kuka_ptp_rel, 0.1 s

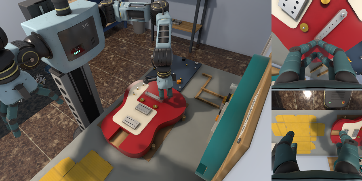R joints 0 108 28 113 -61 107 122, 353 -362 321, 0 0 -100, 0 100 0, 112, tips 19 -66 131, 19 66 131, -19 66 131, -19 -66 131. L joints 92 26 -100 87 -93 81 -168, 515 89 80, 7 5 -100, -65 76 -1, 2, tips 19 10 131, 19 -8 131, -19 -5 131, -19 5 131. Torso joints 677. Base. Camera 776 -415 684, -47 53 -71, 80 60 -7

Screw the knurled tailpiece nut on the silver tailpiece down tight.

R: PTP_REL {A1 0.06, A2 -0.05, A3 0.00, A4 0.04, A5 -0.01, A6 0.04, A7 0.03}
L: PTP_REL {A1 0.14, A2 -0.02, A3 0.10, A4 0.00, A5 0.11, A6 0.16, A7 -0.01}
L: GRIP(0.0)
L: SET_thumb({thumb_x 0.0, thumb_y 4.6, thumb_z 2.5})
L: SET_index({index_x 0.0, index_y -6.6, index_z 3.8})
L: SET_middle({middle_x 0.0, middle_y -7.6, middle_z 3.8})
L: SET_ring({ring_x 0.0, ring_y 7.5, ring_z 3.8})
